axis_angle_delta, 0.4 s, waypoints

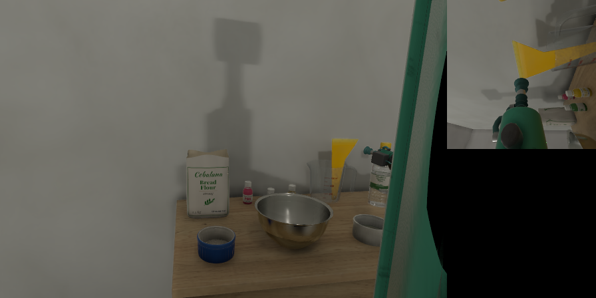R 763 278 207, 60 80 9, 7 6 -100, 40. Camera -136 211 373, 82 53 -20, 54 -84 1

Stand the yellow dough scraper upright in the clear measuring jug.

position: -0.4 -0.6 0.7; rotation: 0.88 -0.47 0.04 0.1
